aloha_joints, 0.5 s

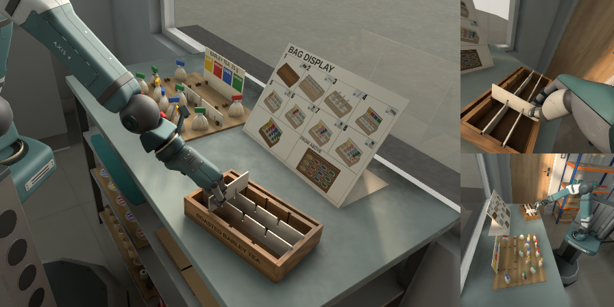R joints 96 16 117 2 32, 36 -564 93, 30 -23 -92, -51 -86 5, 0, tips 14 40 125, 21 53 126, 4 54 125. Torso joints 473. Base. Camera -575 -711 642, 80 16 -57, 23 -97 5
[1.667, 0.283, 2.048, 0.029, 0.566, 0.00, 0.014, 0.040, 0.125, 0.021, 0.053, 0.126, 0.004, 0.054, 0.125, 0.473, 0.000, 0.000, 0.000]

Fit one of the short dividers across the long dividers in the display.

[1.666, 0.295, 2.059, 0.006, 0.566, 0.00, 0.015, 0.048, 0.123, 0.020, 0.048, 0.124, 0.004, 0.051, 0.124, 0.473, 0.000, 0.000, 0.000]
